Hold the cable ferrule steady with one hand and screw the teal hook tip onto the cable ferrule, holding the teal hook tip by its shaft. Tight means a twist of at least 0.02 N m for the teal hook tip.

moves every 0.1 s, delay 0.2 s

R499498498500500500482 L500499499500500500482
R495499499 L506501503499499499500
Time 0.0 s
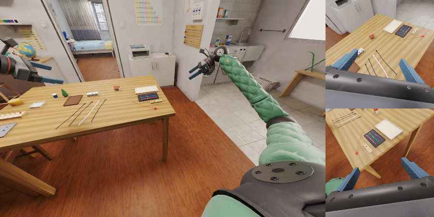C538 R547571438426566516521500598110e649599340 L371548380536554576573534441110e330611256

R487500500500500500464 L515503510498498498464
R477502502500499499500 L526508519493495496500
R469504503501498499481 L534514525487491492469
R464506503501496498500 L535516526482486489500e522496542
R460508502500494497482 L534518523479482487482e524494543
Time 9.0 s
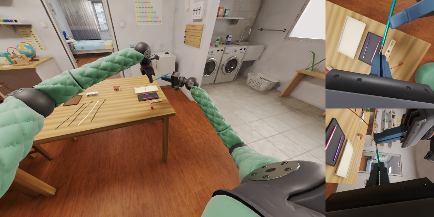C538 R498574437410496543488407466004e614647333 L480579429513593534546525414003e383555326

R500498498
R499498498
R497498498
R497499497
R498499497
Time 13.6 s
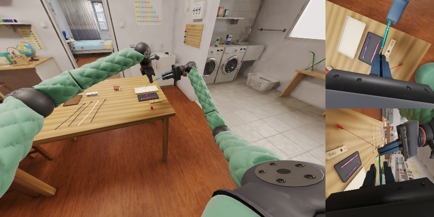C538 R499574436405523478481404480020e593635356 L480580429513593534546525414003e383555326

R499499499500500500486
hold
hold
hold
R500497498500500500497
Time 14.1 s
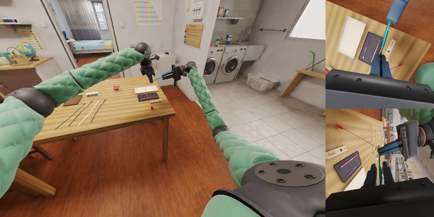C538 R499574436405523478481404480005e593635356 L480580429513593534546525414003e383555326

hold
R500497499491503496500
R499497499474507488506
R499497499461511482500e512480510
R500497499456513480500
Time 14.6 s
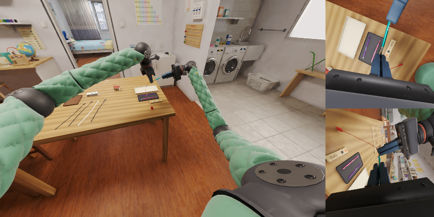C538 R498574436406527478473404499005e596632357 L480580429513593534546525414003e383555326

R500497499453514479500
R499497499452515478500
R499497500451515478500
R499497500450515477500e497477514
R499498500449515476500
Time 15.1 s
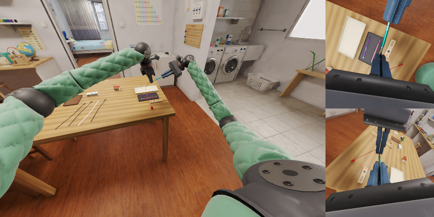C538 R498573437414542470453458577005e603617364 L480580429513593534546525414003e383555326

R499498500449516477500
R500498500448516476500
R500499499449515476500
R499499499449516476500
R500499499449515477500
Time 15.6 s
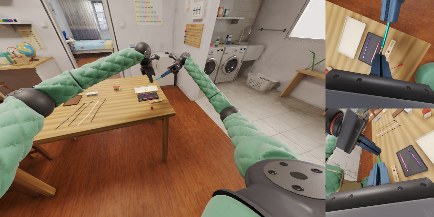C538 R498573437422540452482560578005e603606369 L480580429513593534546525414003e383555326

R500499499448515477500
R500499499448516476500
R500499499448516476500
R500499499449515477500
R501499498448515476500
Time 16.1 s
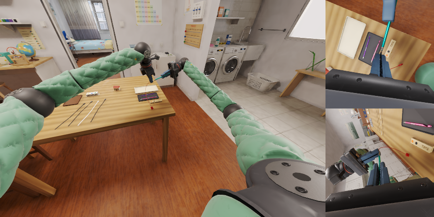C538 R498574437420521444532594491005e608602368 L480580429513593534545525414003e383555326

R501499498448515476500
R501499498450515477500
R501499498454513478500
R501499498463511482510
R500498498479506490500
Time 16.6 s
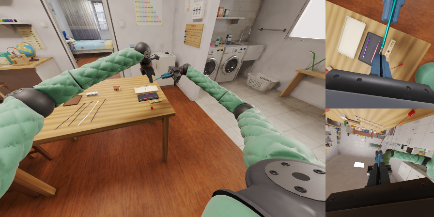C538 R498574437411507454546526415005e621597363 L480580429513593533545524414003e383555326

hold
hold
R499499499506498502500
R499498499521494509500
R499498499537489517500
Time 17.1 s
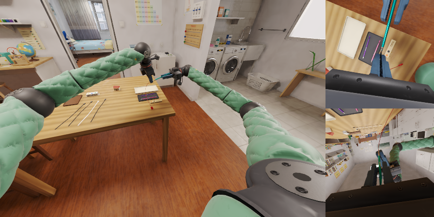C538 R498574437410507457543509410015e624595362 L480580429513593534545525414003e383555326

R499498499547486521500
R498497499551485523500
R499496499551485523500
R499497499553485523500
R499497499552485523500
